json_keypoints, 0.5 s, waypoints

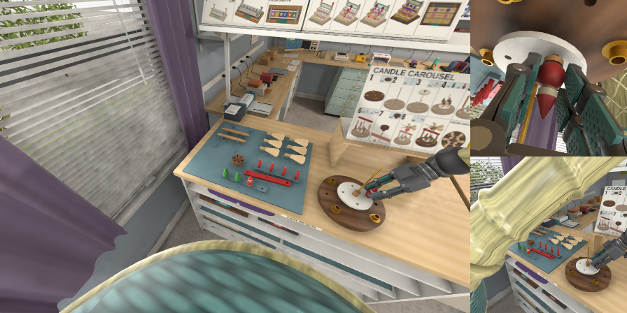R 645 -333 105, -25 59 -77, -92 -38 0, 28. Camera 125 29 659, 64 26 -72, 38 -93 0
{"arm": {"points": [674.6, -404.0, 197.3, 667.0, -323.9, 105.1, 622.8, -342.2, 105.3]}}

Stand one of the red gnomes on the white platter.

{"arm": {"points": [673.6, -404.0, 190.5, 660.1, -326.3, 98.3, 627.9, -339.6, 98.5]}}
